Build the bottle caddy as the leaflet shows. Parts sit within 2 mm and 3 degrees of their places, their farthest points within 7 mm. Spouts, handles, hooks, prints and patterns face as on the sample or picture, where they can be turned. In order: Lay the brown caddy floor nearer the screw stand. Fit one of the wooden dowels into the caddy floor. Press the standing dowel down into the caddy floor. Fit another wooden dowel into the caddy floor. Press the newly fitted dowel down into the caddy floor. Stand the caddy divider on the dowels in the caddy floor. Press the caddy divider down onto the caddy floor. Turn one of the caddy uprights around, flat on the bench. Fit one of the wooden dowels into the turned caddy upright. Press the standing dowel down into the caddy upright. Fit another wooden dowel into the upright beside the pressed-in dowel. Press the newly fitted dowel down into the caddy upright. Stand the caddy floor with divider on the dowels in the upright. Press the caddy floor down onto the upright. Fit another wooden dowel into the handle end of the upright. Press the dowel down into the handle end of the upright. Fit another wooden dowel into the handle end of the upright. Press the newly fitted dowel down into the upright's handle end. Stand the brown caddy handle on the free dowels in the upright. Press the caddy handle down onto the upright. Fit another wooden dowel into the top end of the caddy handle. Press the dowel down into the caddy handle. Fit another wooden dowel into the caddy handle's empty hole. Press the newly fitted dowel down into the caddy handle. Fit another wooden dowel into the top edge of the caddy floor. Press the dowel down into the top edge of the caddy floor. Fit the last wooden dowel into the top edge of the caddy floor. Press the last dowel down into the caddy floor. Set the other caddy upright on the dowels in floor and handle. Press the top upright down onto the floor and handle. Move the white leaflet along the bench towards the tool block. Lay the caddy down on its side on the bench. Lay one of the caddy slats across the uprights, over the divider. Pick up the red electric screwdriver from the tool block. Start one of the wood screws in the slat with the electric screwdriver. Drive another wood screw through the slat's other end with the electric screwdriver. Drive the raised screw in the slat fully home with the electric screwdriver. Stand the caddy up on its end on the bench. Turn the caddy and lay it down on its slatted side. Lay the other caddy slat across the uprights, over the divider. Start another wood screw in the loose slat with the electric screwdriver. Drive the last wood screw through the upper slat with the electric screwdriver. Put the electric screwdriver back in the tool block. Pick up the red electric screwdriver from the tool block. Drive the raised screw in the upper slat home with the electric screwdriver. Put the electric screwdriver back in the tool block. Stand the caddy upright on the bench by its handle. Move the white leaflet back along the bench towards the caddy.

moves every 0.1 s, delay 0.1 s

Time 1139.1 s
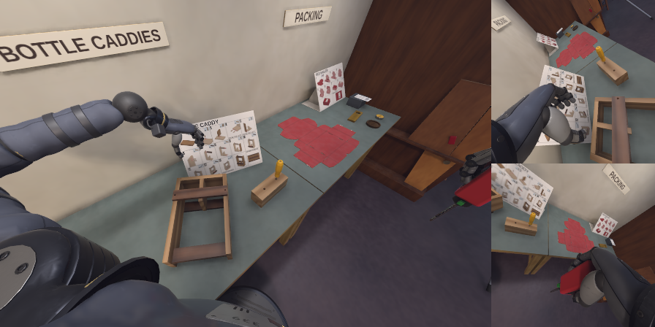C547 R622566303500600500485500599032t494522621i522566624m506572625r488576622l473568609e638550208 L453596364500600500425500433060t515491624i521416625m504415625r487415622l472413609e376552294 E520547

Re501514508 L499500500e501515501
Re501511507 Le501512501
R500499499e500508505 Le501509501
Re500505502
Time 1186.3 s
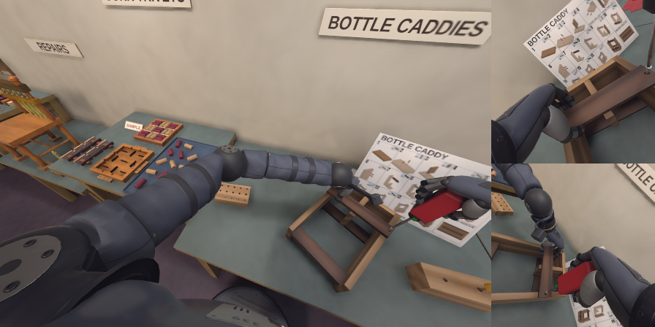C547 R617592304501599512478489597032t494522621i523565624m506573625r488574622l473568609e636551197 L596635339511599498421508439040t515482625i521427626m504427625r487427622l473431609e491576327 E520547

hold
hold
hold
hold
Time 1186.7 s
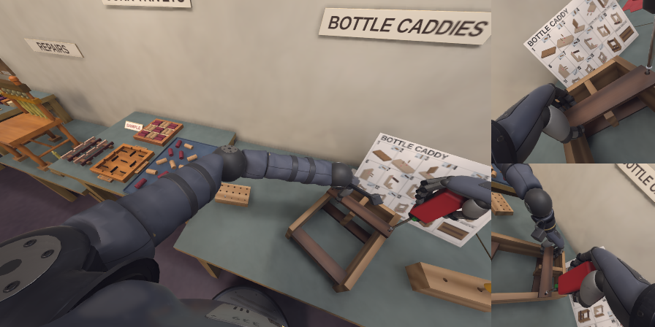C547 R617592304501599512478489597032t494522621i523565624m506573625r488574622l473568609e636551197 L596635339511599498421508439040t515482625i521427626m504427625r487427622l473431609e491576327 E520547

hold
hold
Rt518533491
hold
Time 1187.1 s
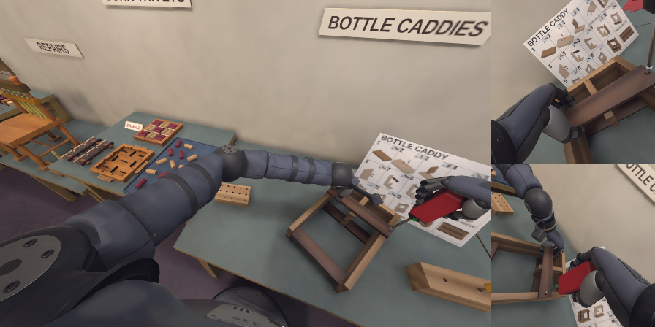C547 R617592304501599512478489597032t494522621i523565624m506573625r488574622l473568609e636551197 L596635339511599498421508439040t515482625i521427626m504427625r487427622l473431609e491576327 E520547

hold
hold
hold
hold
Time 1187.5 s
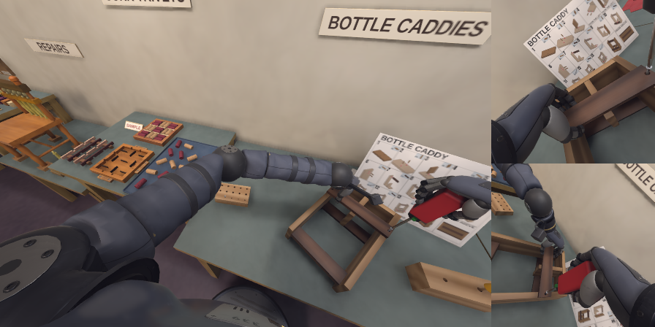C547 R617592304501599512478489597032t495522621i523565624m506573625r488574622l473568609e636551197 L596635339511599498421508439040t515482625i521427626m504427625r487427622l473431609e491576327 E520547

hold
hold
hold
hold
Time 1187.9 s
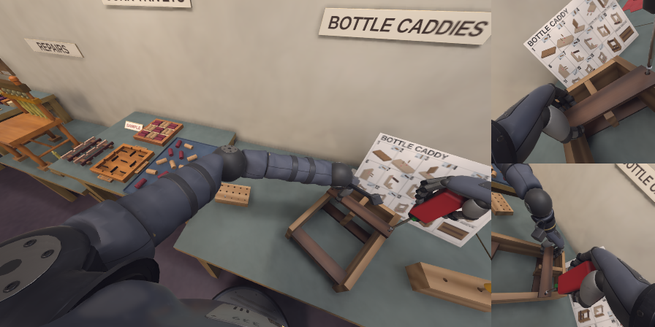C547 R617591304501599512478489597032t495522621i523565624m506573625r488574622l473568609e636551197 L596635339511599498421508439040t515482625i521427626m504427625r487427622l473431609e491576327 E520547

hold
hold
hold
hold
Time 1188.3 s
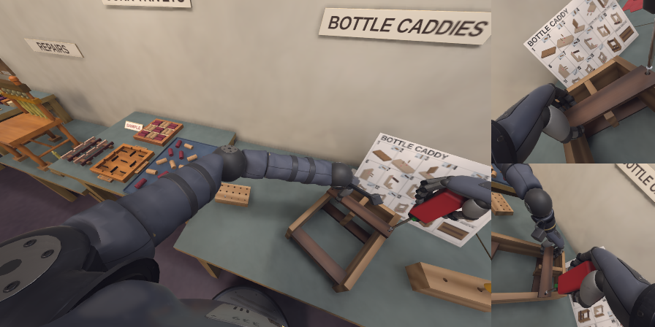C547 R617591304501599512478489597032t495522621i523565624m506573625r488574622l473568609e636551197 L596635339511599498421508439040t515482625i521427626m504427625r487427622l473431609e491576327 E520547

hold
hold
hold
hold
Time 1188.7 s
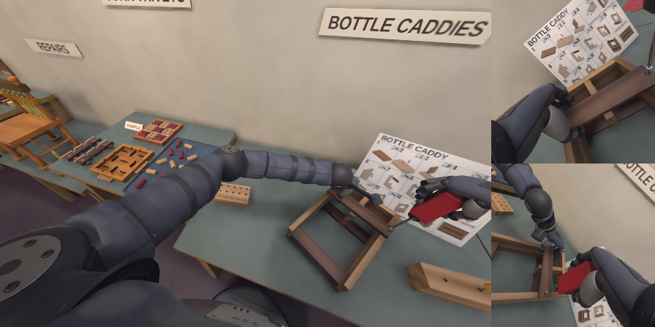C547 R617591304501599512478489597032t495522621i523565624m506573625r488574622l473568609e636551197 L596635339511599498421508439040t515482625i521427626m504427625r487427622l473431609e491576327 E520547

hold
hold
hold
hold
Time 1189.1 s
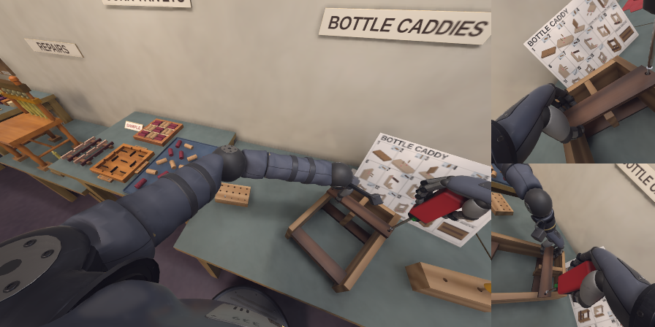C547 R617591304500599512478489597032t495522621i523565624m506573625r488574622l473568609e636551197 L596635339511599498421508439040t515482625i521427626m504427625r487427622l473431609e491576327 E520547

hold
hold
hold
hold
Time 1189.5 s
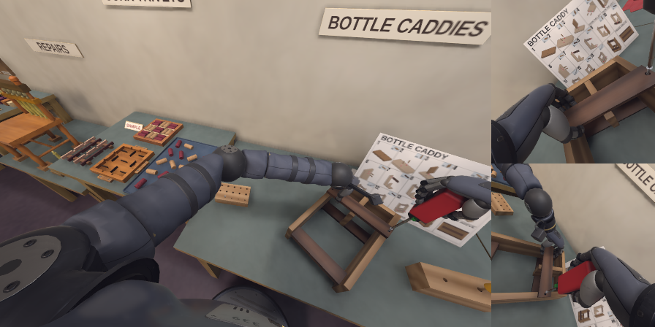C547 R617591304500599512478489597032t495522621i523565624m506573625r488574622l473568609e636551197 L596635339511599498421508439040t515482624i521427626m504427625r487427622l473431609e491576327 E520547

hold
hold
hold
hold
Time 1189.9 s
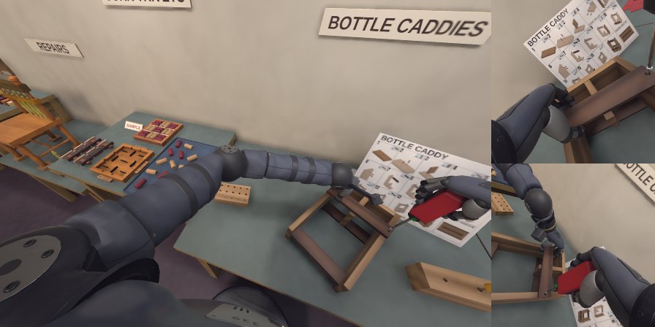C547 R617591304500599512478489597032t495522621i523565624m506573625r488574622l473568609e636551197 L596635339511599498421508439040t515482624i521427626m504427625r487427622l473431609e491576327 E520547

hold
hold
hold
hold
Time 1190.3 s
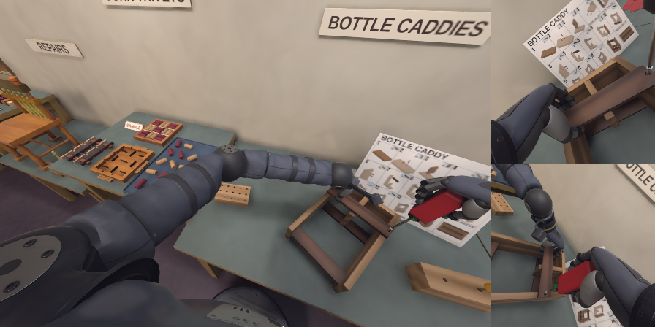C547 R617591304500599512478489597032t495522621i523565624m506573625r488574622l473568609e636551197 L596635339511599498421508439040t515482624i521427626m504427625r487427622l473431609e491576327 E520547

hold
hold
hold
hold
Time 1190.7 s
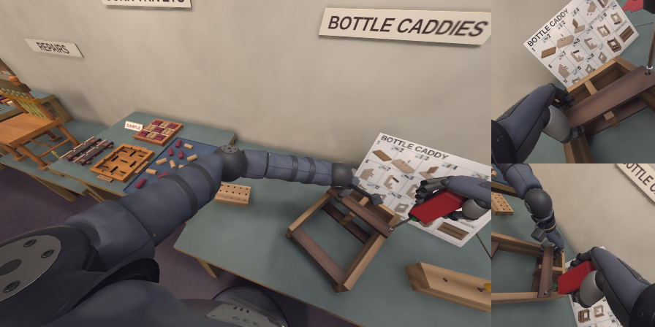C547 R617591304500599512478489597032t495522621i523565624m506573625r488574622l473568609e636551197 L596635339511599498421508439040t515482624i521427626m504427625r487427622l473431609e491576327 E520547

hold
hold
hold
hold
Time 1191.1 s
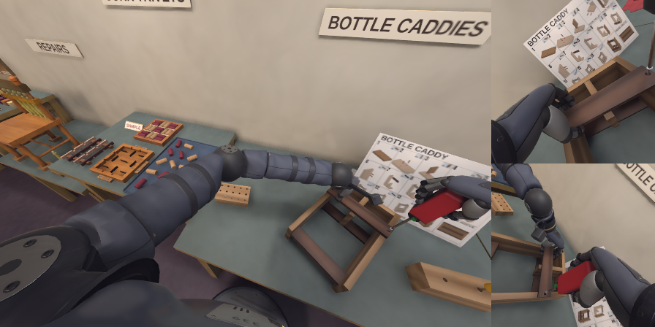C547 R617591304500599512478489597032t495522621i523565624m506573625r488574622l473568609e636551197 L596635339511599498421508439040t515482624i521427626m504427625r487427622l473431609e491576327 E520547

hold
hold
hold
hold
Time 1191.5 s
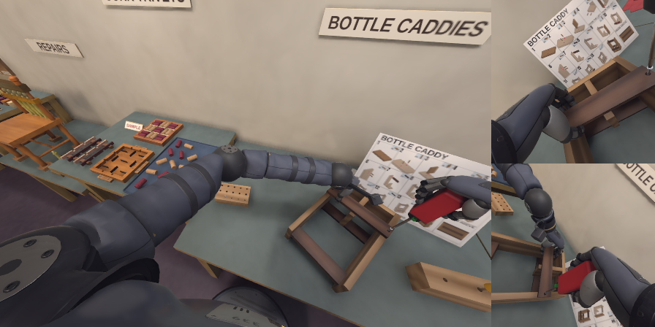C547 R617591304500599512478489597032t495522621i523565624m506573625r488574622l473568609e636551197 L596635339511599498421508439040t515482624i521427626m504427625r487427622l473431609e491576327 E520547

hold
hold
hold
hold
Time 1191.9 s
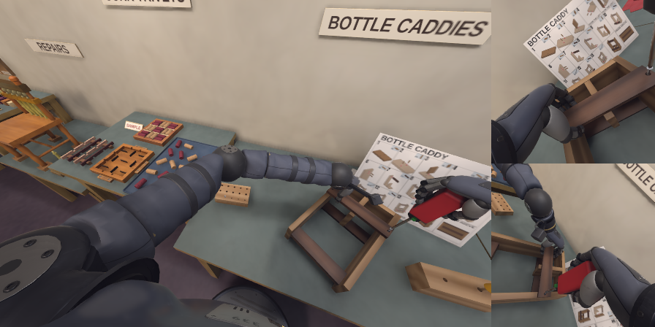C547 R617591304500599512478489597032t495522621i523565624m506573625r488574622l473568609e636551197 L596635339511599498421508439040t515482624i521427626m504427625r487427622l473431609e491576327 E520547

hold
Rt515533491r501497500
Lt501480496i500511497m500505499r499503499
hold
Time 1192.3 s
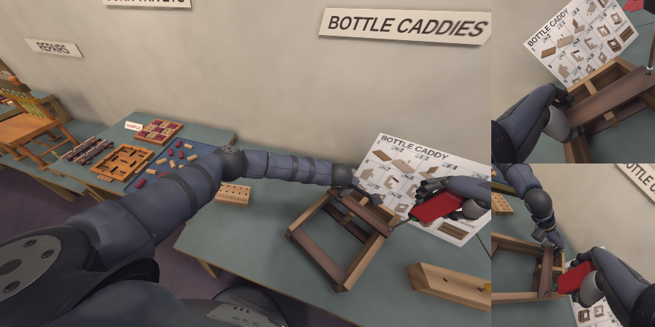C547 R617591304500599512478489597032t495522621i523565624m506573625r489574622l473568609e636551197 L596635339511599498421508439040t515482624i521427626m504427625r487427622l473431609e491576327 E520547

hold
R501506499 L501501501
R501502499
R500502500
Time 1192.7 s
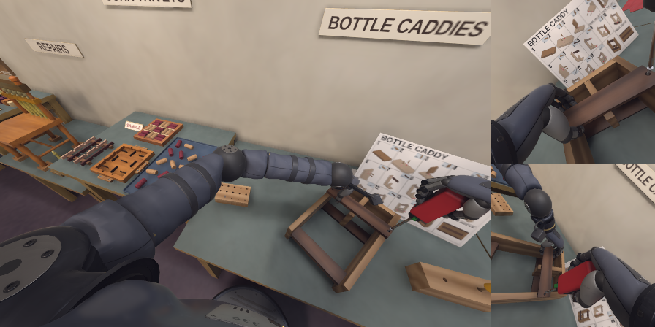C547 R617591304500599512478489597032t495522621i523565624m506573625r489574622l473568609e636551197 L596635339511599497421508439040t515482624i521428625m504427625r486427622l473431609e491576327 E520547

R500502500
hold
hold
hold
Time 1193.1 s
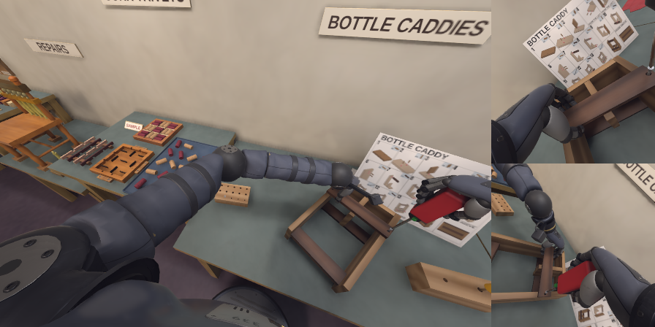C547 R617591304500599511478489597032t496522621i523566624m506573625r489574622l473568609e636551197 L596635339511599497421507440040t515482624i521428625m504427625r486427622l473431609e491576326 E520547

hold
hold
hold
hold
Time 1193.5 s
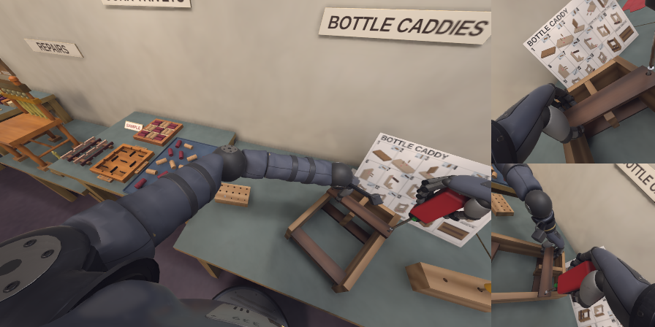C547 R617591304500599511478489597032t496522621i523566624m506573625r489574622l473568609e636551197 L596635339511599497421507440040t515482624i521428625m504427625r486427622l473431609e491576326 E520547

hold
hold
hold
hold
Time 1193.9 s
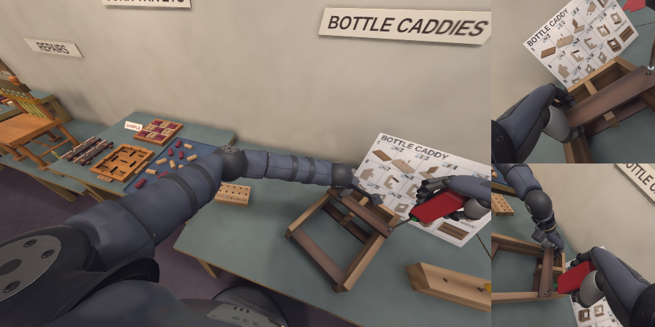C547 R617591304500599511478489597032t496522621i523566624m506573625r489574622l473568609e636551197 L596635339511599497421507440040t515482624i521428625m504427625r486427622l473431609e491576326 E520547

Rt513533491r500496499
hold
hold
hold
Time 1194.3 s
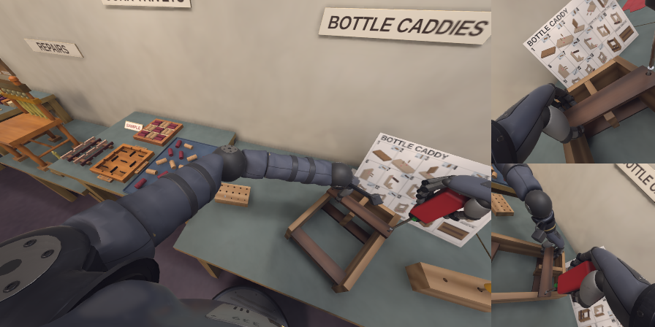C547 R617591304500599511478489597032t496522621i523566624m506573625r488574622l473568609e636551197 L596635339511599497421507440040t515482624i521428625m504427625r486427622l473431609e491576326 E520547

hold
hold
Lr501502500
hold
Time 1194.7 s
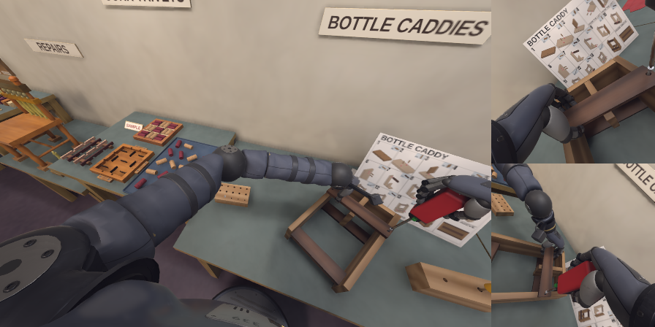C547 R617591304500599511478489597032t496522621i523566624m506573625r488574622l473568609e636551197 L596635339511599497421507440040t515482624i521428625m504427625r486427622l473431609e491576326 E520547

hold
hold
hold
hold
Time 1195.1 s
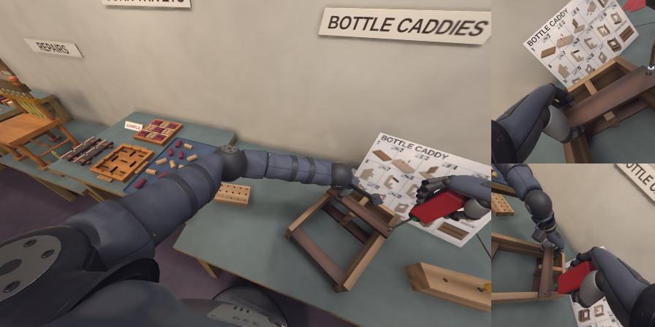C547 R617591304500599511478489597032t496522621i523566624m506573625r488574622l473568609e636551197 L596635339511599497421507439040t515482624i521428625m504427625r487426622l473431609e491576326 E520547

hold
hold
hold
hold
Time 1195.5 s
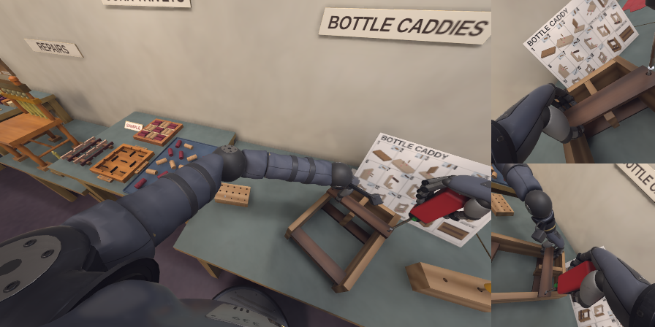C547 R617591304500599511478489597032t496522621i523566624m506573625r488574622l473568609e636551197 L596635339511599497421507439040t515482624i521428625m504427625r487426622l473431609e491576326 E520547

Rt512533491
hold
Lt502481496
hold
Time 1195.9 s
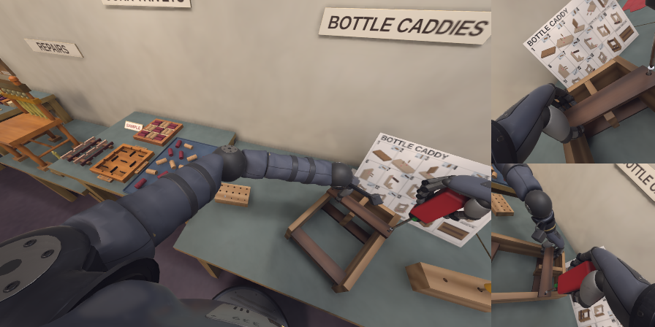C547 R617591304500599511478489597032t495522621i523565624m506573625r488574622l473568609e636551197 L596635339511599497421507439040t515482624i521428625m504427625r487426622l473431609e491576326 E520547

hold
hold
hold
hold
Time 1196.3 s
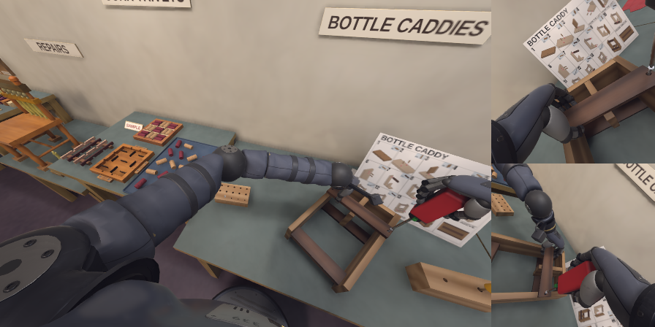C547 R617591304500599511478489597032t495522621i523565624m506573625r488574622l473568609e636551197 L596635339511599497421507439040t515482624i521428625m504427625r487426622l473431609e491576326 E520547

hold
hold
hold
hold
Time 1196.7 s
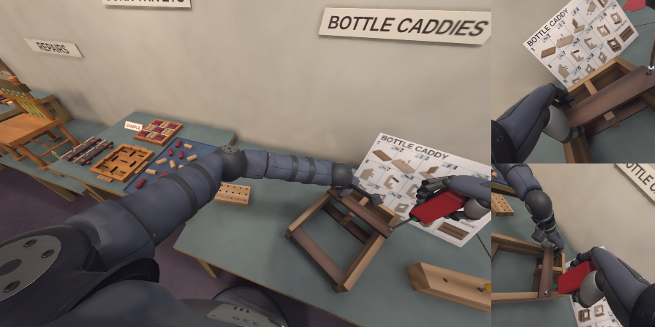C547 R617591304500599511478489597032t495522621i523565624m506573625r488574622l473568609e636551197 L596635339511599497421507439040t515482624i521428625m504427625r487426622l473431609e491576326 E520547

hold
hold
hold
hold
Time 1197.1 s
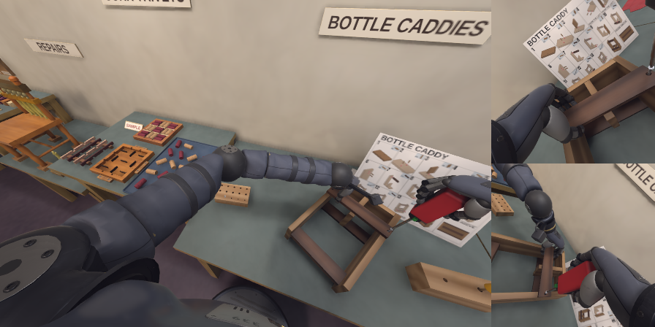C547 R617591304500599511478489597032t495522621i523565624m506573625r488574622l473568609e636551197 L596635339511599497421507439040t515482624i521428625m504427625r487426622l473431609e491576326 E520547

hold
hold
hold
hold
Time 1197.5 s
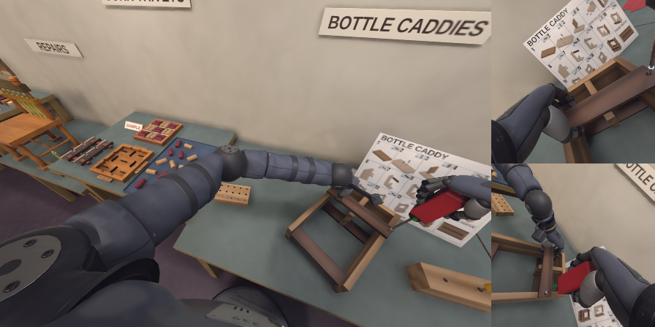C547 R617591304500599511478489597032t495522621i523565624m506573625r488574622l473568609e636551197 L596635339511599497421507439040t515482624i521428625m504427625r487426622l473431609e491576326 E520547

hold
hold
hold
hold
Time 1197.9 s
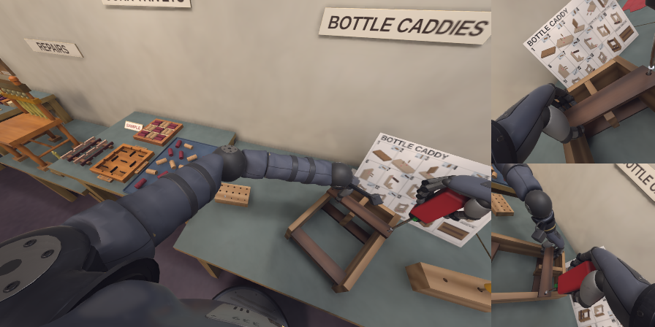C547 R617591304500599511478489597032t495522621i523565624m506573625r488574622l473568609e636551197 L596635339511599497421507439040t515482624i521428625m504427625r487426622l473431609e491576326 E520547

hold
hold
hold
Lt502480496
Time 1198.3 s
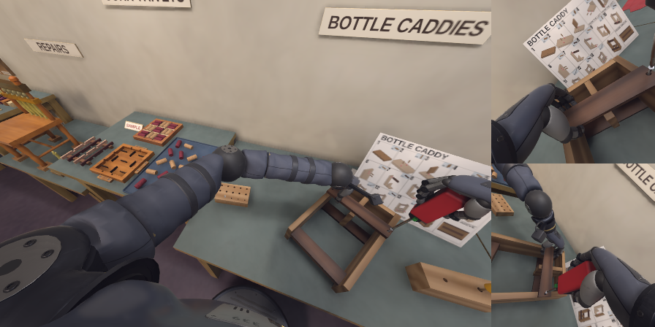C547 R617591304500599511478489597032t495522621i523565624m506573625r488574622l473568609e636551197 L596635339511599497421507439040t515482624i521428625m504427625r487426622l473431609e491576326 E520547

hold
hold
hold
hold
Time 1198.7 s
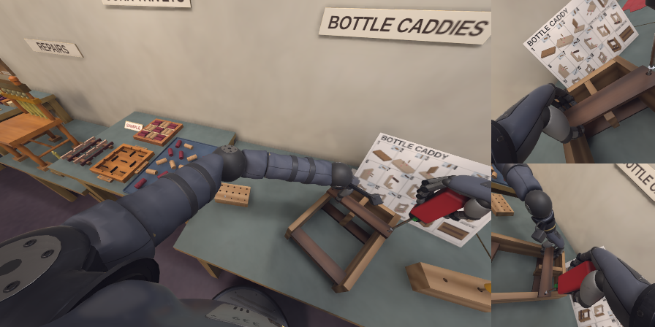C547 R617591304500599511478489597032t495522621i523565624m506573625r488574622l473568609e636551197 L596635339511599497421507440040t515482625i521428625m504427625r487426622l473431609e491576326 E520547

hold
hold
hold
hold
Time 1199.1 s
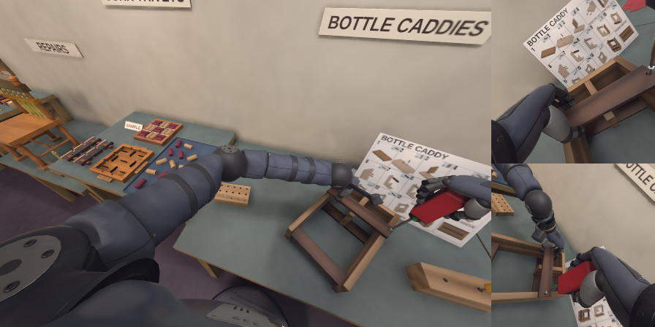C547 R617591304500599511478489597032t495522621i523565624m506573625r488574622l473568609e636551197 L596635339511599497421507440040t515482625i521428625m504427625r487426622l473431609e491576326 E520547

hold
hold
hold
hold
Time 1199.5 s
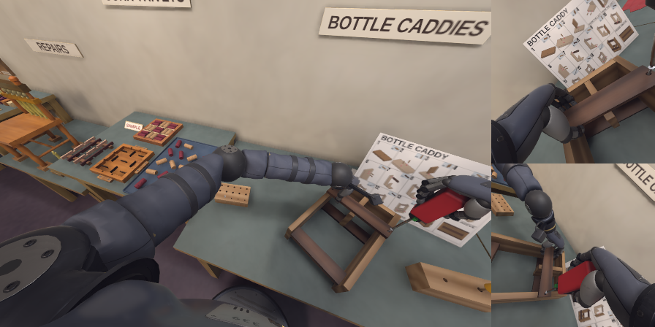C547 R617591304500599511478489597032t495522621i523565624m506573625r488574622l473568609e636551197 L596635339511599497421507440040t515482625i521428625m504427625r487426622l473431609e491576326 E520547

hold
hold
hold
hold
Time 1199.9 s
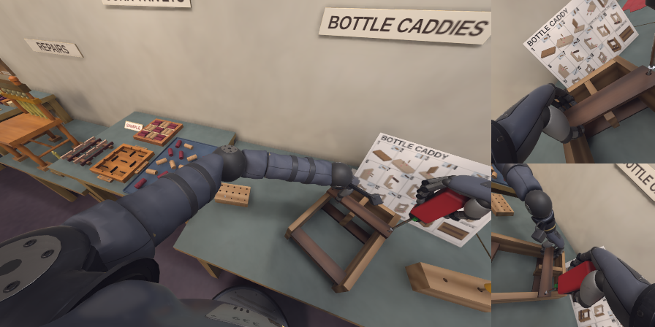C547 R617591304500599511478489597032t495522621i523565624m506573625r488574622l473568609e636551197 L596635339511599497421507440040t515482625i521428625m504427625r487426622l473431609e491576326 E520547

hold
hold
hold
hold
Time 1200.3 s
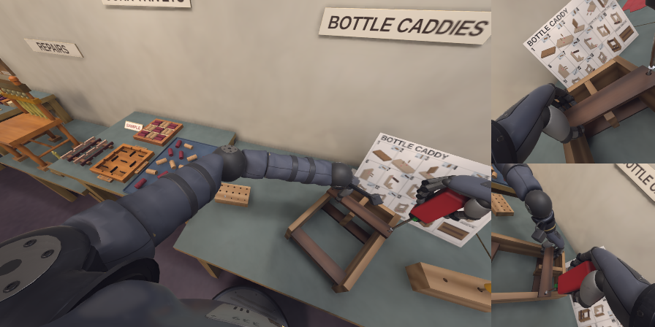C547 R617591304500599511478489597032t495522621i523565624m506573625r488574622l473568609e636551197 L596635339511599497421507440040t515482625i521428625m504427625r487426622l473431609e491576326 E520547

hold
hold
hold
hold
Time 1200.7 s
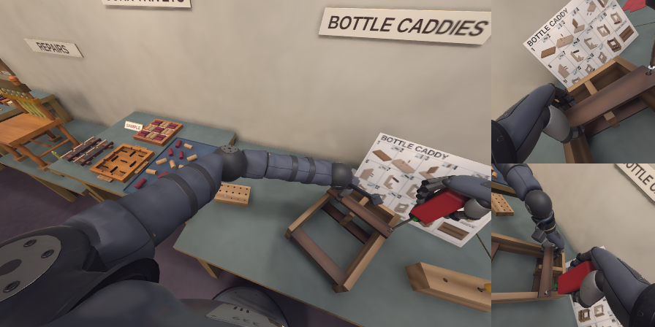C547 R617591304500599511478489597032t495522621i523565624m506573625r488574622l473568609e636551197 L596635339511599497421507440040t515482625i521428625m504427625r487426622l473431609e491576326 E520547

hold
hold
hold
hold
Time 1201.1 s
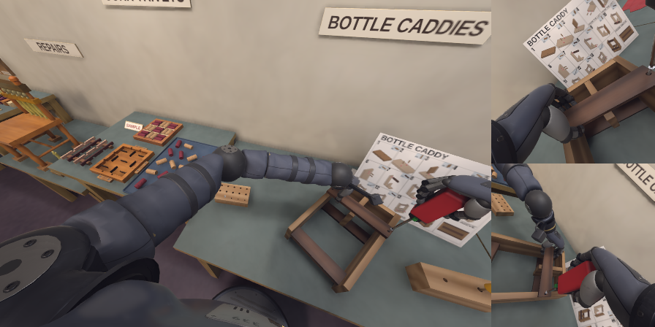C547 R617591304500599511478489597032t495522621i523565624m506573625r488574622l473568609e636551197 L596635339511599497421507440040t515482625i521428625m504427625r487426622l473431609e491576326 E520547

hold
hold
hold
hold
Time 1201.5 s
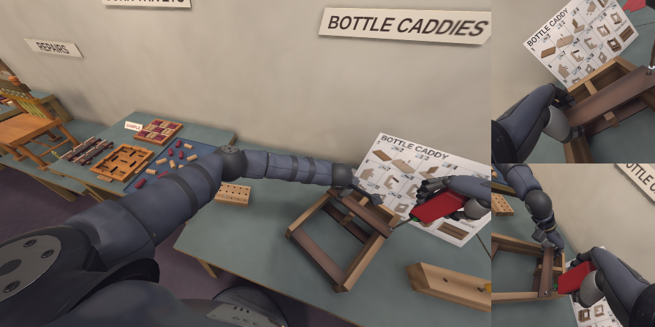C547 R617591304500599511478489597032t495522621i523565624m506573625r488574622l473568609e636551197 L596635339511599497421507440040t515482625i521428625m504427625r487426622l473431609e491576326 E520547

hold
hold
hold
hold
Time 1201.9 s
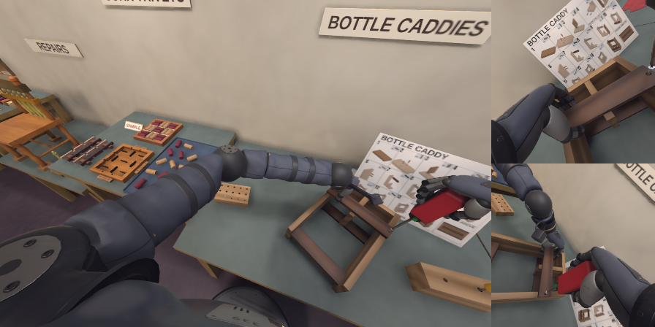C547 R617591304500599511478489597032t495522621i523565624m506573625r488574622l473568609e636551197 L596635339511599497421507440040t515482625i521428625m504427625r487426622l473431609e491576326 E520547

hold
hold
hold
hold
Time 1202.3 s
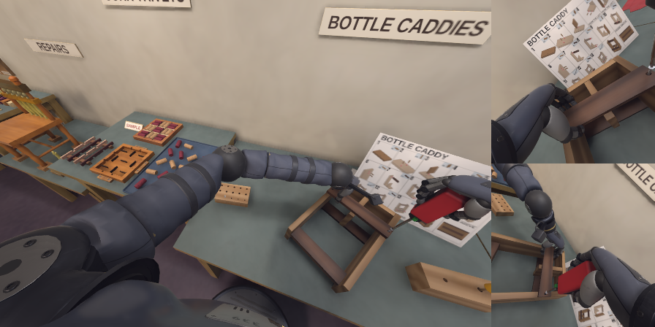C547 R617591304500599511478489597032t495522621i523565624m506573625r488574622l473568609e636551197 L596635339511599497421507440040t515482625i521428625m504427625r487426622l473431609e491576326 E520547

hold
hold
hold
hold
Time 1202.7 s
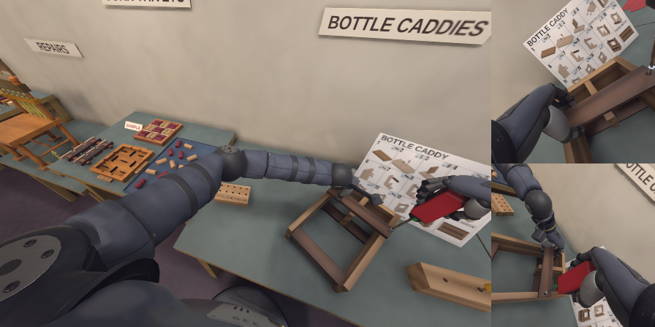C547 R617591304500599511478489597032t495522621i523565624m506573625r488574622l473568609e636551197 L596635339511599497421507440040t515482625i521428625m504427625r487426622l473431609e491576326 E520547

hold
hold
hold
hold
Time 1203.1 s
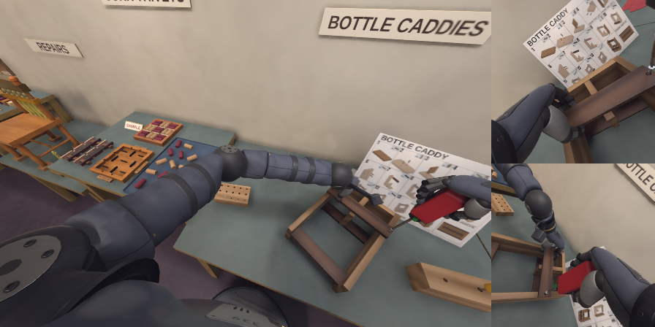C547 R617591304500599511478489597032t495522621i523565624m506573625r488574622l473568609e636551197 L596635339511599497421507440040t515482625i521428625m504427625r487426622l473431609e491576326 E520547

hold
hold
hold
hold
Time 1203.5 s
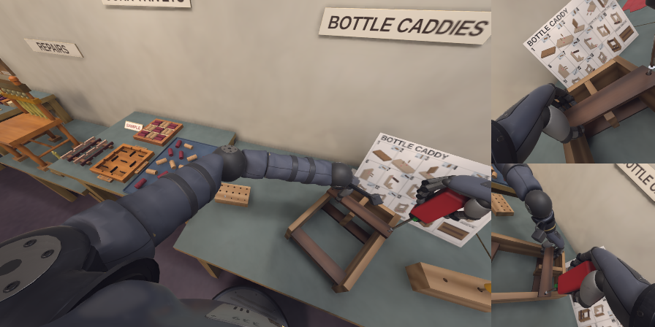C547 R617591304500599511478489597032t495522621i523565624m506573625r488574622l473568609e636551197 L596635339511599497421507440040t515482625i521428625m504427625r487426622l473431609e491576326 E520547

hold
hold
hold
Lt503480496i499510498m501506498r500503499
